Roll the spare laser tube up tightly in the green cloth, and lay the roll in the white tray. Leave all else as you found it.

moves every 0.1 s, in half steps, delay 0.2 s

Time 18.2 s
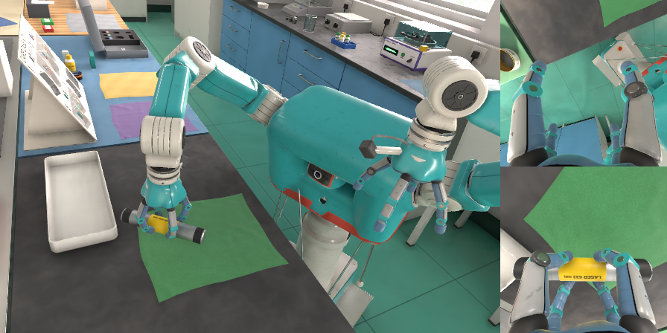C535 R472635377500600500553500415044t500471622i528500623m500528623r473500623e473573450 L573592357500600501423500564126t500573623i573500623m500427623r427500623e642560349

Ri480503492m501480492r520503492
Ri480503492m501480492r519503492
Ri479503492m501480492r519503492
Ri479503492m501480492r519503492
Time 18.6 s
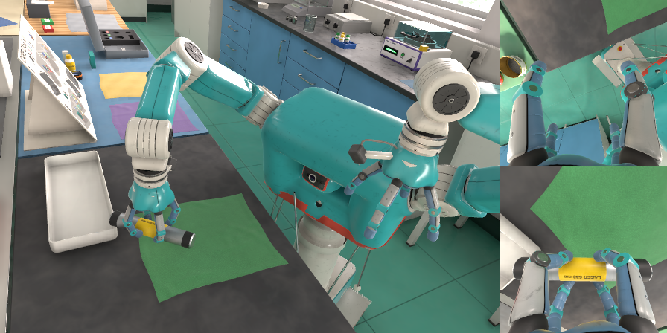C535 R467634376500600500551500414044t500471622i528500623m500528623r473500623e469573449 L568591354500600500425500566126t500573623i573500623m500427623r427500623e637559344

Ri480503492m501480492r519503492
Ri480503492m501480492r519503492
R502496501i480503492m501480492r519503492
Ri480503492m501480492r519503492
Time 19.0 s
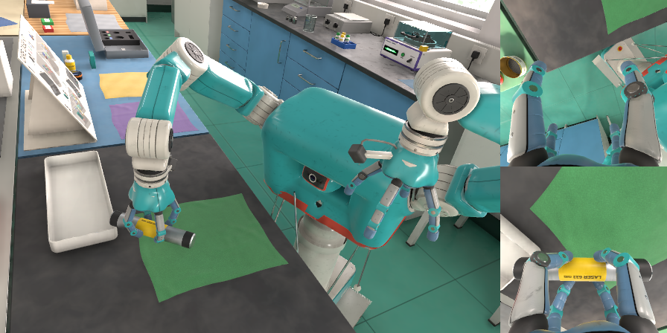C535 R468634376500600500551500414044t500471622i528500623m500528623r473500623e470573448 L568592354500600500424500566126t500573623i573500623m500427623r427500623e637560344

Ri480503492m501480492r519503492
R506496502500502500500i480503492m501480492r519503492 B500500500
R519496512500512500500i480503492r519503492
R538492520500522500500i480503492r519503492
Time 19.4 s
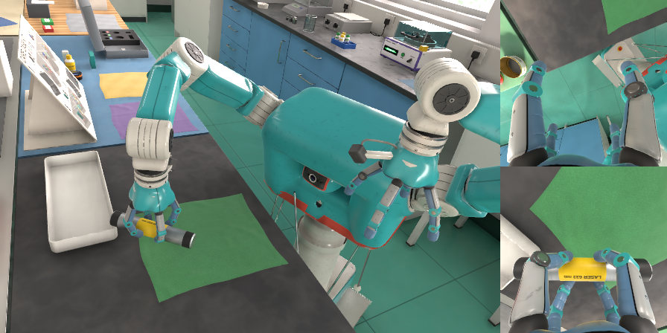C535 R468634376500600500551500414044t500471622i528500623m500528623r473500623e470573448 L568592354500600500424500566126t500573623i573500623m500427623r427500623e637560344

R548496524500530500500i480503492r519503492
R557498529500536500500i480503492r519503492e513468519
R562492533497538500500i480503492r519503492e517462523
R563494534498538499500i480503493m501480492r519503493e518464519
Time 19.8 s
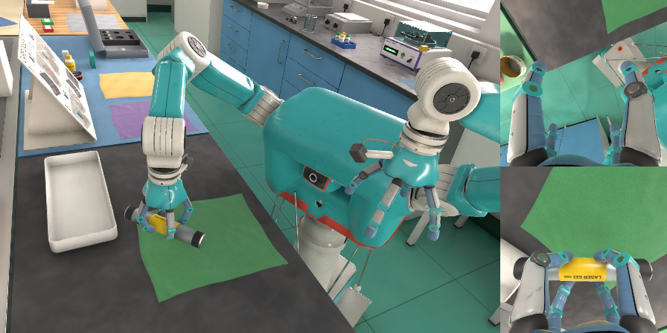C535 R476635380500600500535500406044t500471622i528500623m500528623r473500623e471567452 L568592354500600501424500566126t500573623i573500623m500427623r427500623e637560344

R562498533501538498500i480504493m501480492r519504493e521468516
R563496531500538500500i480504492m501480491r519504492
R564496533500538500500i479504492m501480492r519504492
R562494533498538499500i479504492m501480492r519504492e511484512
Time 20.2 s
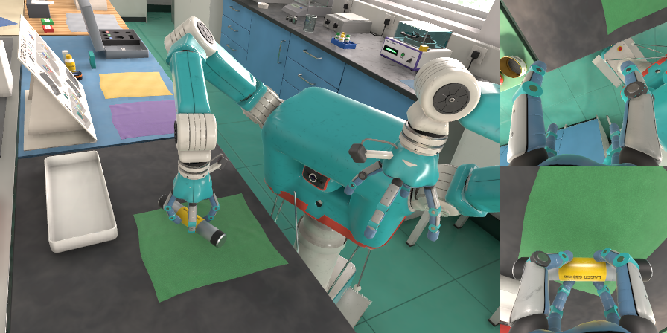C535 R487634386500600500510500401044t500471622i528500623m500528623r473500623e474562455 L568592354500600500424500566126t500573623i573500623m500427623r427500623e637559344

R560496532498538499500i479504492m501480492r519504492e502492510
R559496530500538500500i479504492m501480492r519504493e503492505
R550494525500530500500i479504492m501480492r519504493e510488504
R537496519501522498500i479504492m501480492r519504493e513488503
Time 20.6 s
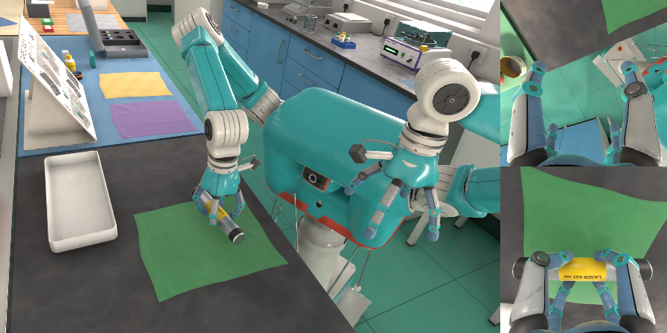C535 R502635394500600500478500402044t500470622i528500623m500527623r473500623e478557458 L568591354500600501424500566126t500573623i573500623m500427623r427500623e637559344

R518496510501512498500i479504492m501480492r519504492
Ri479504492m501480492r519504492
Ri479504492m501480492r519504492
R502496501i479504492m501480492r519504493
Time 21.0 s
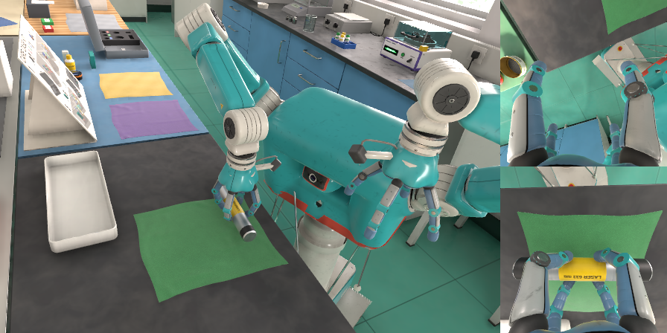C535 R508634397500600501465500406044t500470622i528500623m500527623r473500623e480555458 L568592354500600501424500566126t500573623i573500623m500427623r427500623e637560344

Ri479504492m501480492r519504493
Ri479504492m501480492r519504493
Ri479504492m501480492r519504492
R502498501i479504492m501480492r519504492
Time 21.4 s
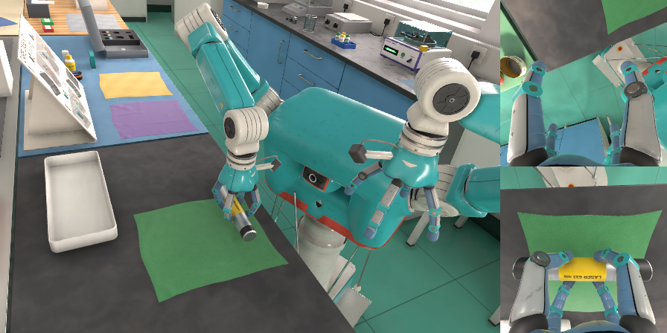C535 R508634397500600501465501406044t500470622i528500623m500527623r473500623e480555458 L568592354500600500424500566126t500573623i573500623m500427623r427500623e637560344

Ri479504492m501480492r519504492
R502496501i479504492m501480492r519504493
Ri479504492m501480492r519504493
Ri479504492m501480492r519504493
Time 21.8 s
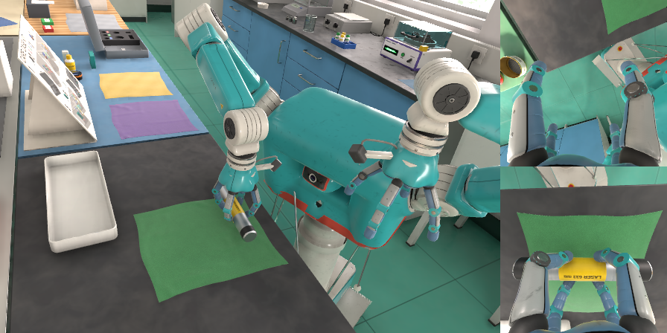C535 R509635397500600501465501406044t500470622i528500623m500527623r473500623e480555458 L568592354500600500424500566126t500573623i573500623m500427623r427500623e637560344

R504504498i480504492m501480492r519504492
R507518495i480504492m501480492r519504492
R508530494i479504492m501480492r519504492
R507538495i479504492m501480492r519504493
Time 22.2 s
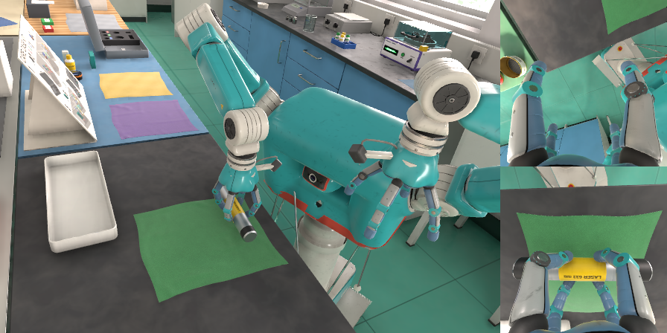C535 R509635397500600501465500406044t500470622i528500623m500527623r473500623e480555458 L568591354500600500424500566126t500573623i573500623m500427623r427500623e637560344

R505536497i479504492m501480492r519504493
R503526500i480504492m501480492r519504493
R502514501i480504492m501480492r519504492
Ri480504492m501480492r519504492
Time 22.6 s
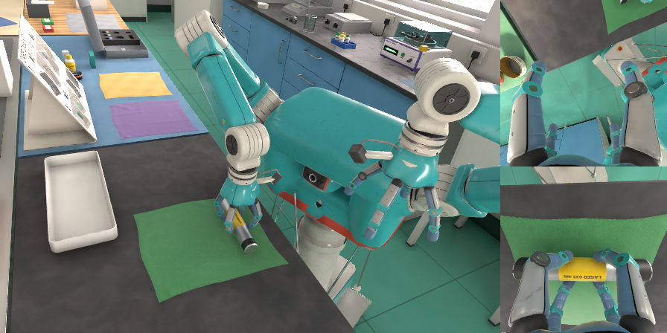C535 R510643395500600501465501406044t500470622i528500623m500527623r473500623e480558453 L568592354500600500424500566126t500573623i573500623m500427623r427500623e637560344

Ri480504492m501480492r519504492
Ri480504492m501480492r519504493
R502496501t500509497i481503493m501482493r517503494
Rt500504499i491502498m501491498r508502498
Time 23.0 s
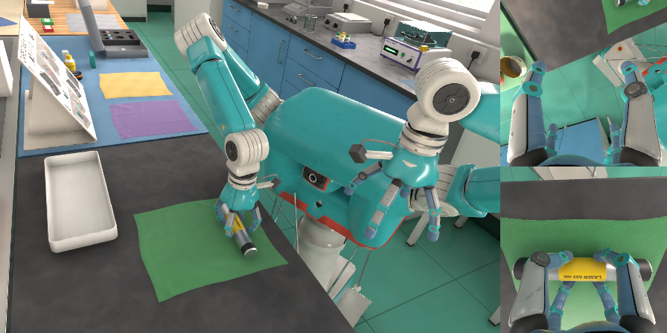C535 R510646396500600501465501406044t500470622i528500623m500527623r473500623e480559452 L568592354500600500424500566126t500573623i573500623m500427623r427500623e637560344

Rt500499500i501500500m500501500r499500500
Rt500498500i502500500m500501500r499500500
Rt500497500i503500500m500502500r498500500
Rt500497500i503500500m500503500r497500500
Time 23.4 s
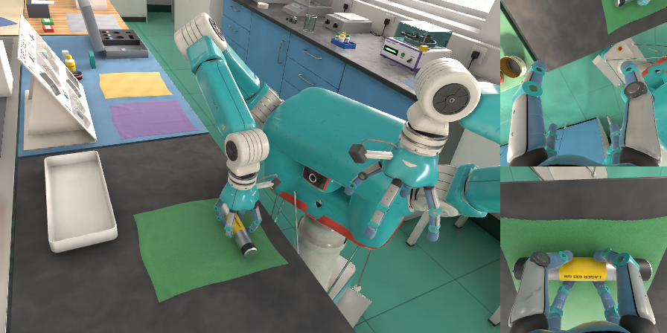C535 R510646396500600501465501406046t500470623i529500624m500529624r472500624e480559452 L568592354500600500424500566126t500573623i573500623m500427623r427500623e637560344

Rt500494500i507500499m500508499r491500499
hold
Rt500498500i503500499m500505499r495500499
Ri501500500m500501500r499500500
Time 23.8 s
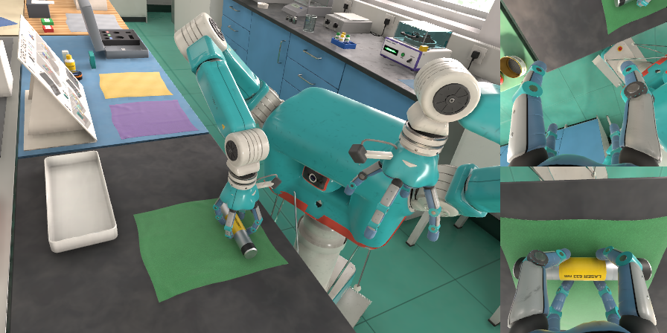C535 R510645396500600501465501406054t500465623i534500624m500533624r468500624e480559452 L568592354500600500424500566126t500573623i573500623m500427623r427500623e637560344

hold
hold
hold
R500488500e506492505
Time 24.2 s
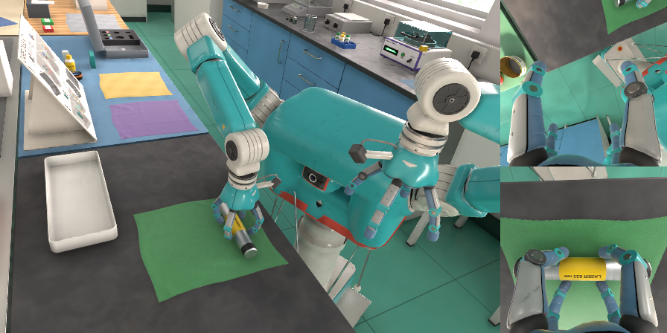C535 R510645396500600501465501406061t500463623i537500623m500537623r463500623e480559452 L568592354500600500424500566126t500573623i573500623m500427623r427500623e637560344

R500476500
R509464505
R522456511
R542466521e509486511
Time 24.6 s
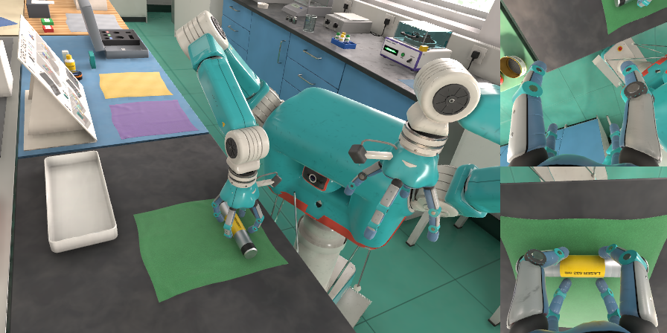C535 R510642395500600501465501406060t500463623i537500623m500537623r463500623e481557454 L568592354500600500424500566126t500573623i573500623m500427623r427500623e637560344

R563486529e510492501
R560498529
R544498520e510496495
R525498511498500499500e501502496
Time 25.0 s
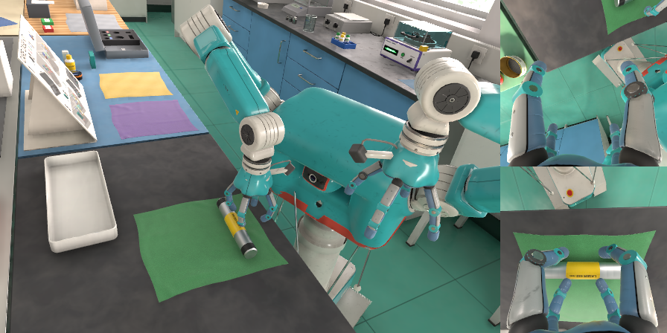C535 R519637399500600501465500406060t500463623i537500623m500537623r463500623e482555455 L568592354500600500424500566126t500573623i573500623m500427623r427500623e637560344

Re497504497
hold
hold
R502506501t500505500i495500500m500495500r505500500
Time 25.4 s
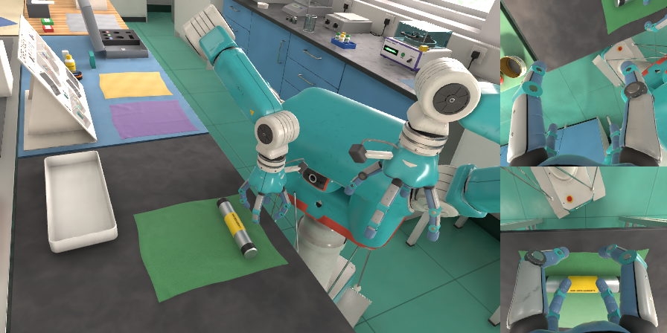C535 R525638402500600500465500406060t500463623i537500623m500537623r463500623e484555454 L568592354500600500424500566126t500573623i573500623m500427623r427500623e637560344

R502516501t500509500
R500522503t500504500i495500500m500495500r505500500
R499520502t500504500i495500500m500495500r505500500
R502520501t500503500i495500500m500496500r504500500
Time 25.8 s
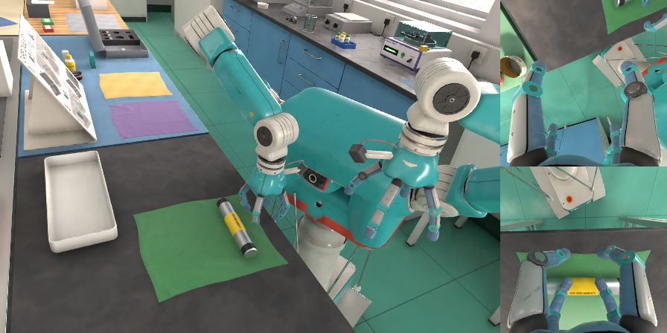C535 R525640402500600500465500406053t500468623i534500623m500533623r467500623e483555453 L568592354500600500424500566126t500573623i573500623m500427623r427500623e637560344

R502518501t500502500i497500499m500497499r503500499
R502516501t500506498i491500497m500490497r509500497
R502516501t500501500i497500500m500497500r503500500
R500514500t500505499i492500498m500492498r508500498
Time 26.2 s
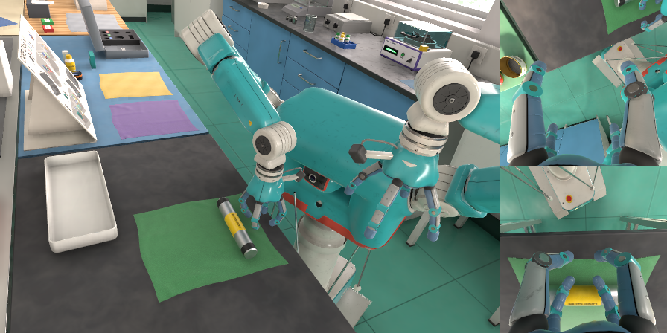C535 R524645402500600500465500406044t500472623i529500623m500529623r471500623e483557451 L568592354500600500424500566126t500573623i573500623m500427623r427500623e637560344

R499510502t500498502i503500502m500504502r497500502
R500506503t500498501m500504501
R502500501t500497501
Rt500497501m500504501r495500501
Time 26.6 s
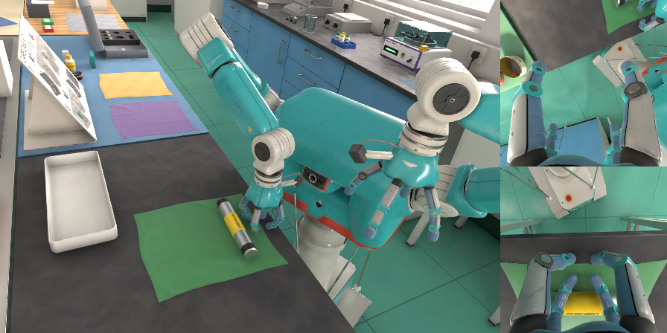C535 R524648402500600500465500407036t500475623i524500622m500524622r477500622e483558450 L568592354500600500424500566126t500573623i573500623m500427623r427500623e637560344

R502500501m500503501r495500501
Rt500503500i496500500m500498501r502500501
Rt500505500i495500500m500496500
Rm500496500r504500500
Rt500505500i495500500m500495500r505500500
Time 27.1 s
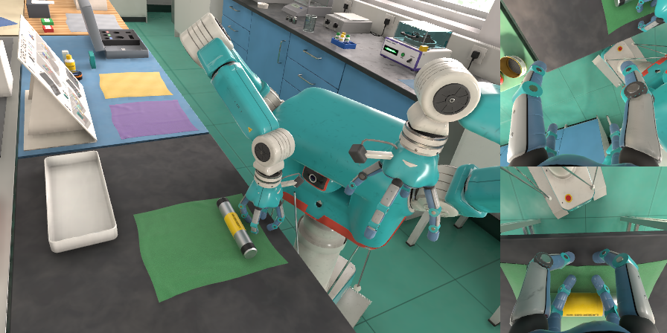C535 R524648402500600500465500407039t500474623i526500623m500526623r475500623e483558450 L568592354500600500424500566126t500573623i573500623m500427623r427500623e637560344

Rt500505500i495500500m500495500
Rt500505500i495500500m500495500r504500500
Rt500505500i495500500m500495500r504500500
Rt500505500i495500500m500495500r504500500
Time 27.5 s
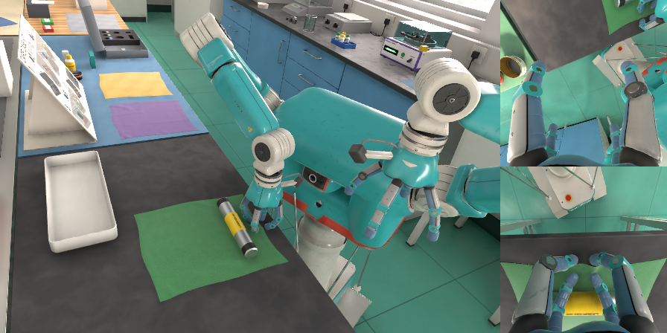C535 R524648402500600500464500407028t500480623i520500623m500522623r479500623e483558450 L568592354500600500424500566126t500573623i573500623m500427623r427500623e637560344

Rt500505500i495500500m500495500r504500500
Rt500505500i495500500m500495500r504500500
Rt500505500i495500500m500495500r504500500
Rt500505500i495500500m500495500r504500500
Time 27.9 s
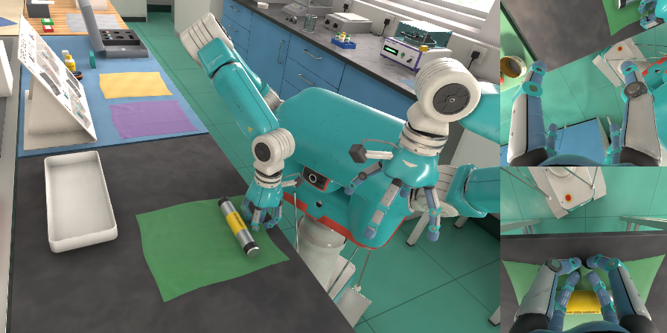C535 R524648402500600500465500407017t500487623i515500623m500517623r483500623e483558450 L568592354500600500424500566126t500573623i573500623m500427623r427500623e637560344

Rt500505500i494500500m500495500r505500500
Rt500505500i494500500m500495500r505500500
Rt500506499i493500499m500494499r505500499
Rt500502498i495500499m500493499r506500499
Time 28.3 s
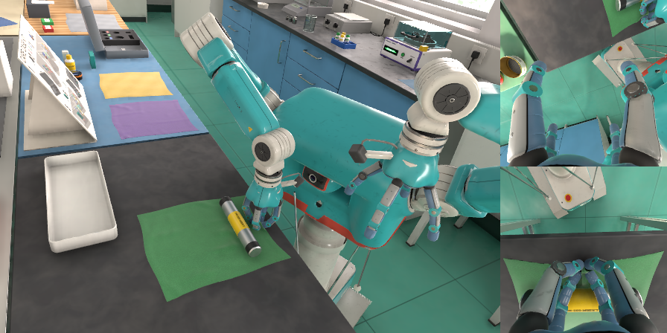C535 R524648402500600500465500407008t500491624i510500624m500512624r486500623e483558450 L568591354500600500424500566126t500573623i573500623m500427623r427500623e637560344

Rt500502498i497500498m500493499r506500499
Rr506500499
Rm500497498r506500499
Rt500508496i488500494m500488494r509500495
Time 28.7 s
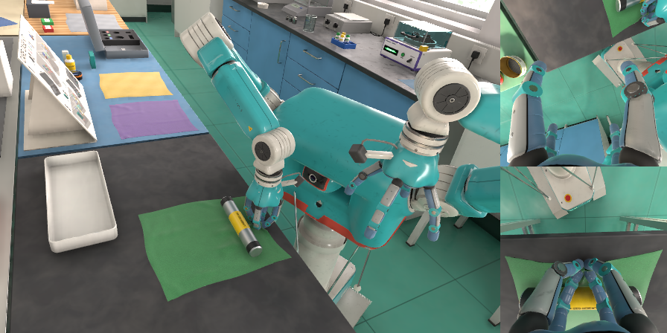C535 R525647402500600499465499407006t500491624i510500625m500510625r490500624e483558450 L568592354500600500424500566126t500573623i573500623m500427623r427500623e637560344

Rt500517489i474500483m500475483r522500484
Rt500525482i464500471m500464471r532500473
Rt500526481i464500468m500463468r534500471
Rt500525481
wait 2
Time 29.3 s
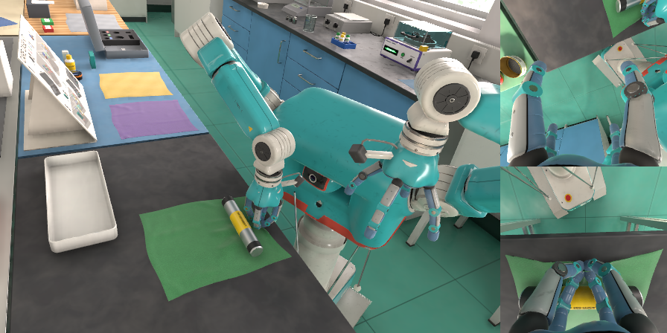C535 R525648402500600500465500406002t500493623i507500624m500509624r493500622e483558450 L568591354500600500424500566126t500573623i573500623m500427623r427500623e637560344

R499496502
R497488500
R490472496r532500473
R483458493e494490519
R469454486r531500473
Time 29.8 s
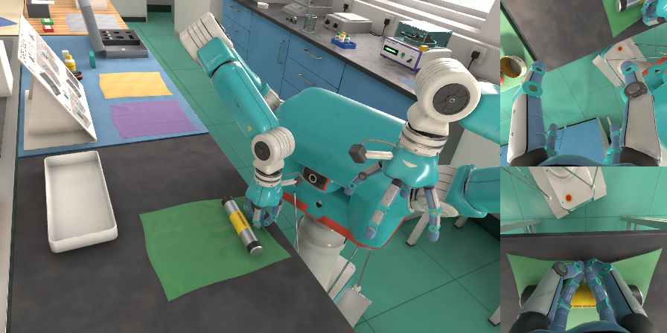C535 R524647402500600500465500406002t500494623i507500624m500509624r493500622e483558450 L568592354500600500424500566126t500573623i573500623m500427623r427500623e637560344

R456456480
R446466477
R443476477
R446486477
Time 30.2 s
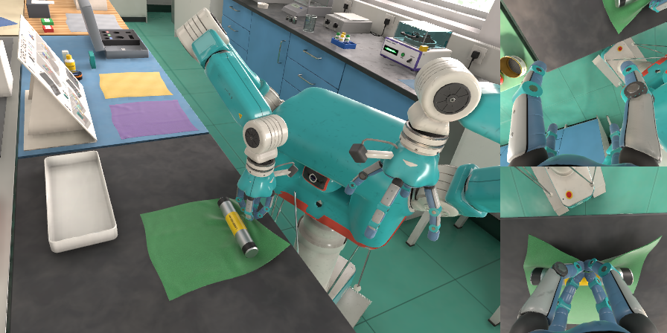C535 R516637398500600500465500406002t500494623i507500624m500509624r493500622e478558455 L568591354500600500424500566126t500573623i573500623m500427623r427500623e637560344

R449494476e487512499
R450502478500500503500
R453508480
R459512483
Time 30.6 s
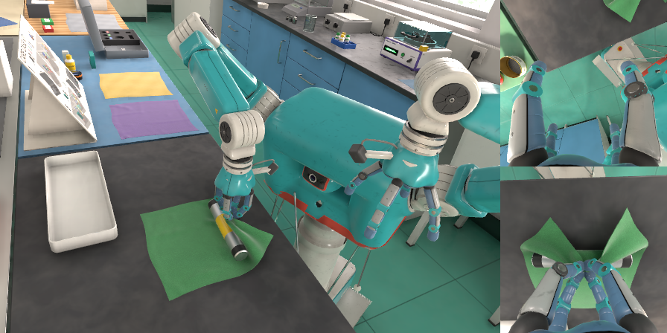C535 R504635393501600500465500406002t500494623i507500624m500509624r493500622e475561456 L568592354500600500424500566126t500573623i573500623m500427623r427500623e637560344

R465514485
R471516488
R472516489
R478512491
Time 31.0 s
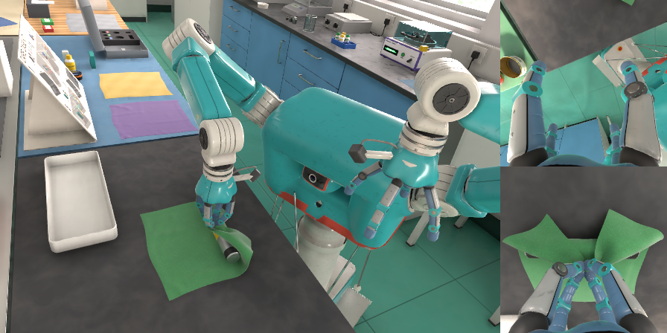C535 R497638389500600500465500406002t500494623i507500624m500509624r493500622e472564455 L568592354500600500424500566126t500573623i573500623m500427623r427500623e637560344

R487508494
R494504498
hold
hold
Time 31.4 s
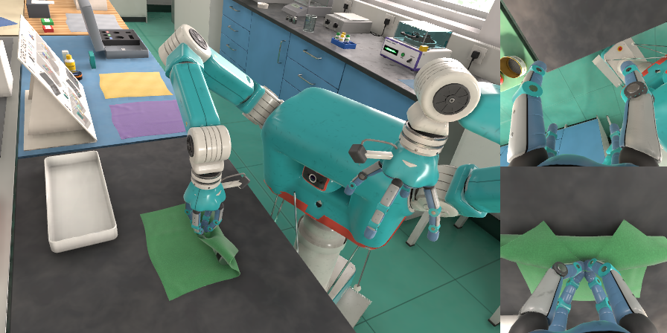C535 R492641387500600500465500406002t500494623i507500624m500509624r493500622e470567453 L568591354500600500424500566126t500573623i573500623m500427623r427500623e637560344

R502496501
hold
hold
Rt500519485i470500475m500469475r526500479
Rt500504494i488500490m500487489r509500492
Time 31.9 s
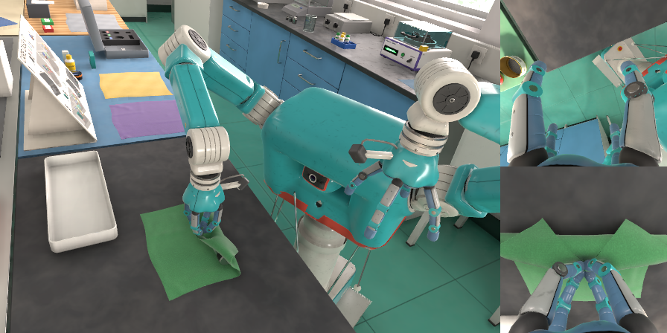C535 R491642387500600500465500406002t500494623i507500624m500509624r493500622e470567453 L568592354500600500424500566126t500573623i573500623m500427623r427500623e637560344

Rt500489500i508500498m500507498r491500500
Rt500484502i514500500m500512499r486500501
Rt500484503i516500501m500513500r485500503
Rt500493501i510500502m500509501r490500502
Rt500496501i504500501m500503501r497500501
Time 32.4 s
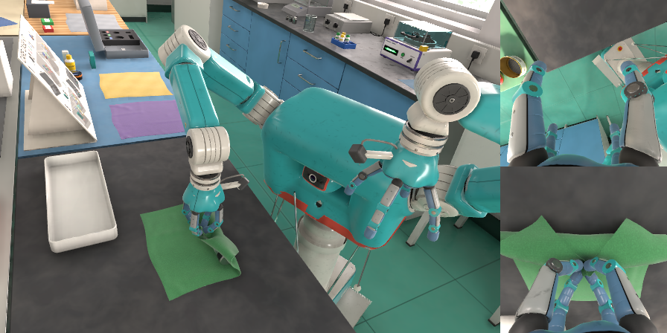C535 R491642387500600500465500406014t500486622i512500621m500513622r487500621e470567453 L568592354500600500424500566126t500573623i573500623m500427623r427500623e637560344

hold
Rm500499500
hold
hold
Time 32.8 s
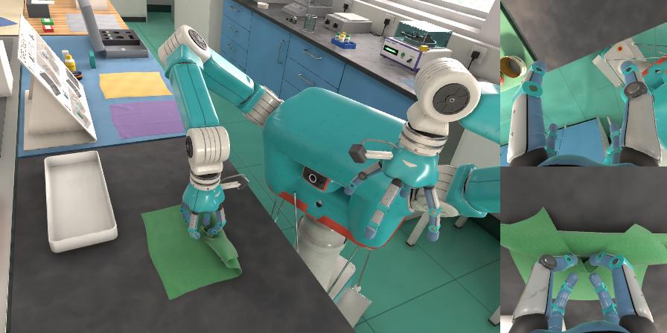C535 R491641387500600500465500406029t500479623i521500623m500521623r479500623e470567453 L568592354500600500424500566126t500573623i573500623m500427623r427500623e637560344

R502484501t500504500i496500500m500495500r505500500
R505472504t500505500e509486505
R526468512t500505500i495500500m500495500r505500500e513478509
R553470525t500503500e518474510
R572480534t500509495i486500493m500486493r514500493e522472509
